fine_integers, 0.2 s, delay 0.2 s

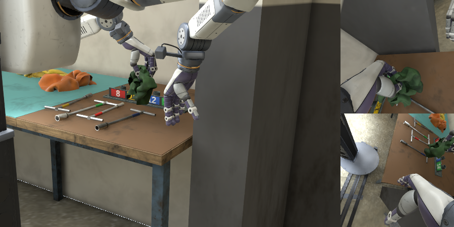R 286 -328 102, -13 -36 -92, 35 85 -39, 96, tips 15 -12 123, 21 106 124, 4 106 125, -13 107 122, -28 104 102. L 471 -77 150, 0 0 -100, -69 72 0, 4, tips 17 -41 122, 21 -60 125, 5 -61 125, -13 -57 122, -28 -58 109. Camera -650 -815 439, 83 47 -29, 50 -87 3
28644,-32762,10186,-5850,-29676,6028,9600,1494,-1208,12305,2110,10567,12423,396,10634,12532,-1253,10671,12162,-2813,10437,10222,47149,-7700,15040,-11647,29147,-31,445,1710,-4118,12189,2088,-6013,12529,452,-6113,12466,-1307,-5689,12182,-2783,-5802,10926

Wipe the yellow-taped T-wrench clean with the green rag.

28635,-32750,10192,-5848,-29672,6047,9600,1492,-1200,12307,2113,10562,12425,393,10631,12533,-1256,10666,12164,-2815,10434,10224,50130,1892,15128,-10943,29436,32,0,1707,-5590,11582,2030,-4736,12046,471,-5773,12280,-1287,-5640,12130,-2776,-5798,10927
